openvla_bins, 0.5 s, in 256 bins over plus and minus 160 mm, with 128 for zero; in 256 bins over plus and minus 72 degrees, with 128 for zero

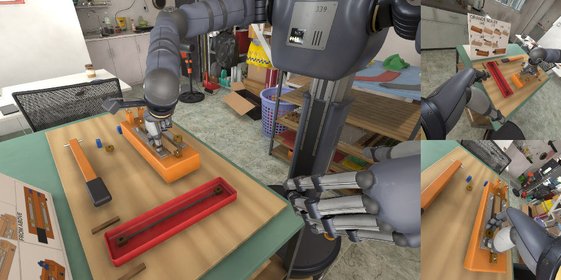R -148 12 626, 3 84 54, -43 -48 77, 19, tips 16 28 124, 24 62 125, 7 63 125, -10 43 55, -22 42 51. L 153 38 277, -17 5 98, 92 -36 18, 96, tips 15 12 123, 21 -106 124, 4 -106 125, -13 -107 122, -28 -104 102. Base. Camera 441, -3 -84 -54

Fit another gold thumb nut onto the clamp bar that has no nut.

127 128 128 126 62 85 80 127 119 129 129 134 129 128 134 129 128 128 128 128 128 128 128 128 128 128 128 128 255 128 128 128 128 128 128 128 128 128 128 128 128 128 128 128 128 128 128
